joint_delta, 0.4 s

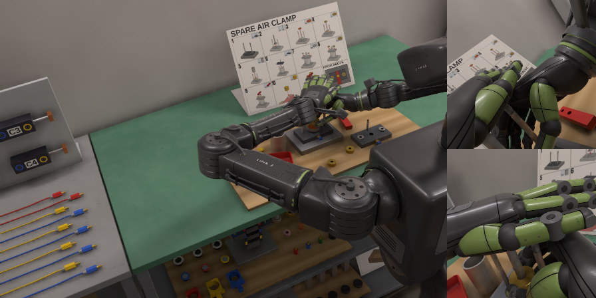R joints 83 44 -102 103 15 -5 128, 520 1 87, -5 86 -51, 96 18 20, 23, tips 16 28 123, 21 59 123, 3 71 125, -13 66 122, -28 67 109. L joints 90 33 -99 107 29 -31 69, 535 -40 102, 34 -37 -87, -63 59 -50, 29, tips 55 -104 75, 26 -141 100, 4 -153 102, -17 -145 97, -40 -123 85. Torso joints 368. Base. Camera -442 588 910, 75 -22 -63, -38 -92 -12

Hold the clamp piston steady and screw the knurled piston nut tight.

R368497647617413190551485t501533486i500492497m501485494r500494498 L451503517494450510522501t500500501i500497496r500500500 T497 B500500500
